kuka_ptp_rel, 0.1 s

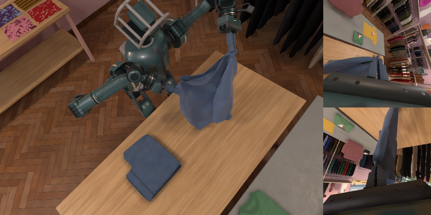R joints 156 64 -109 128 -73 56 6, 392 -143 1256, 68 49 -54, -73 56 -41, 4. L joints 143 30 -96 71 -57 61 -125, 523 61 1432, 64 -61 -48, -20 -72 66, 4. Torso joints 365. Base. Camera 817 -534 2135, -41 28 -87, 72 68 -12

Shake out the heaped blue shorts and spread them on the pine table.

R: PTP_REL {A1 -0.11, A2 -2.10, A3 2.16, A4 -0.79, A5 -1.53, A6 3.87, A7 2.28}
R: GRIP(5.9)
L: PTP_REL {A1 -0.03, A2 0.08, A3 -0.95, A4 0.05, A5 -0.20, A6 -0.32, A7 2.69}
L: GRIP(0.0)
